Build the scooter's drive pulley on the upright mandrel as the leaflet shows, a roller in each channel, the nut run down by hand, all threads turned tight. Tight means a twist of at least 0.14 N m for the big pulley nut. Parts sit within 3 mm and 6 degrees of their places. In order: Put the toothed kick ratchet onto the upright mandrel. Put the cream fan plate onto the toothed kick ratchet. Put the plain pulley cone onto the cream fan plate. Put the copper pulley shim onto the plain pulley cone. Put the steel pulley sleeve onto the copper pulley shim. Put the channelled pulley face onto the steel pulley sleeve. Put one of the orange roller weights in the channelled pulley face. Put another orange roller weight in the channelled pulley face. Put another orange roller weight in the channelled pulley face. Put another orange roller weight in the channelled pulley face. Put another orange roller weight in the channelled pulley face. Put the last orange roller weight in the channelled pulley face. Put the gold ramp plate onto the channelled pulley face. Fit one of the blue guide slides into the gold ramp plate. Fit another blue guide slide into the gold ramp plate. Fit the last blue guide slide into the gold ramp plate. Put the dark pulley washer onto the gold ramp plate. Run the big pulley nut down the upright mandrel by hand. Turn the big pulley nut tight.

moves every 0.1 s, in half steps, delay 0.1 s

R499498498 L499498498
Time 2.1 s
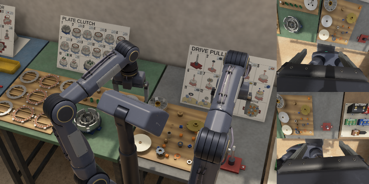C544 R568769494500600500596500472110e539731424 L477773520500600500596500472110e419734471

B502505495
B506517483
B512530471
B514537465
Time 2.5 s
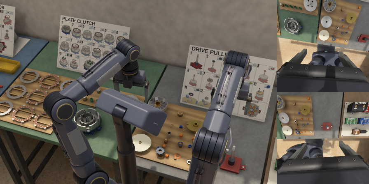C544 R568769494500600500595501469110e537731425 L477773523500600500595500469110e418734474

B513532469
R500500497 L500500497 B507518483
hold
hold
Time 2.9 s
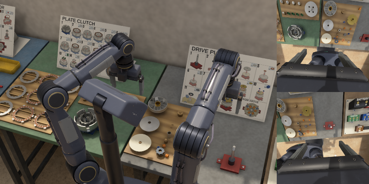C544 R561769496500600500593500462110e526731429 L473774531500600499593500462110e412734488

hold
hold
hold
hold
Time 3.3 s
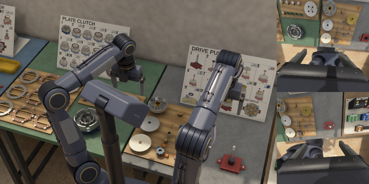C544 R562769495500600500593500462110e526731429 L474773530500600500593500462110e412734488

hold
R487502500500502500460 L483498501
R471510505500504500460 L467498506
R455530510500506500460 L443500512
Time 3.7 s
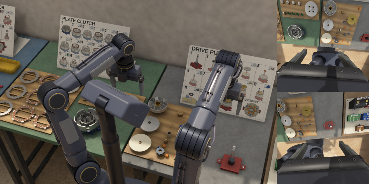C544 R561770496500600500592500461110e526731429 L472773531500600500593500462110e411734487

R442552513500506500500 L426500516
R434568517500506500500 L411498519
R431578516502506499460 L403498523
R430584517503506500469 L399498524
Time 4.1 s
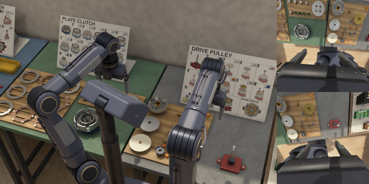C544 R548782499500600499590500457078e520731428 L456773535500600500593500462110e403735483

R430582517501506502500 L401498523
R432582518 L401498523
R434584517500504500500 L401498523
R434584517503506500500 L401498523
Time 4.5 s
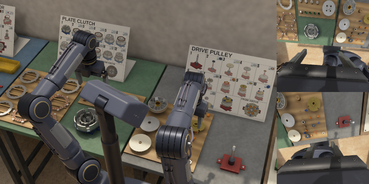C544 R534800503500600499589500454054e511731429 L435773541501600500593499462110e397736477

R436584515503506500500e448510528 L403498523
R434586517501506502500 L409500521
R437586517500506500500 L420500518
R437588517501506502500 L437498514
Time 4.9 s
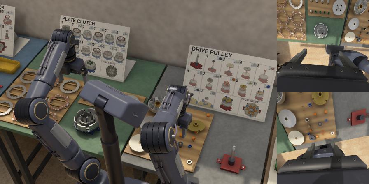C544 R519819507500600500586500450054e500733436 L415773546501600500593499462110e395737474

R438586516501504502500 L459498509
R447580514501504502500 L482498504
R453572512503506500500e454524539
R468556508501506502500e462522530 L500498497
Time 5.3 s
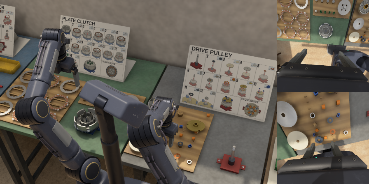C544 R507837511500600499584499446054e490737445 L407773548500600500593500462110e395737474

R478540505501504502500e477516523
R491520502
hold
hold
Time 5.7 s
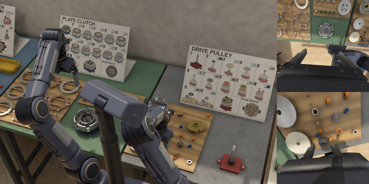C544 R503844512500600500583500444054e484741451 L407773548500600500593500462110e395737474

hold
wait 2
L503496495
R502498496
hold
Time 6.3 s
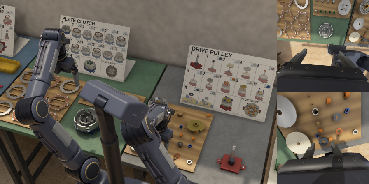C544 R503844512500600500583500444054e485741451 L407773548500600500593500462110e395737474

hold
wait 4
R503516498500502500500
R503532498
R503536498 L503498498
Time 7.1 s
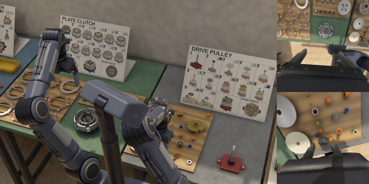C544 R503845512500600500583500444054e485741451 L407773548500600500593500462110e395737474

R500528497
R502516496
hold
hold
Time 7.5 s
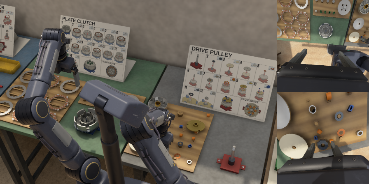C544 R503852512500600500583500444054e484742455 L407773548500600500593500462110e395737474

R502498499500500500460
R502498499500500500460
R502498499500500500460
R500498497500500500460
R500500497500500500462
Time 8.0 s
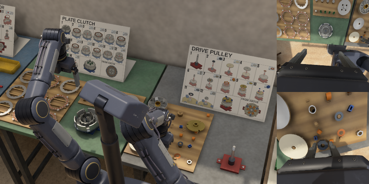C544 R504852512500600500583500444038e484742455 L407773548500600500593500462110e395737474

hold
hold
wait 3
R502482499
R506464498
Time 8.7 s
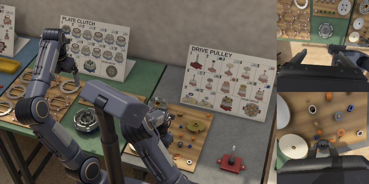C544 R503851512500600499583499444038e484742455 L407773548500600500593500462110e395737474

R529450492
R556446487
R581446480e543476474
R595452478
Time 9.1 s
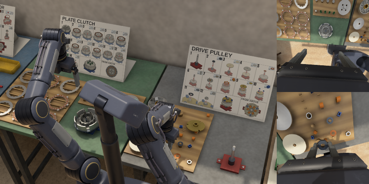C544 R511841510500600500583500444038e489739450 L407773548500600500593500462110e395737474

R601460476
R608462476
R610464474
R610466474e552488492
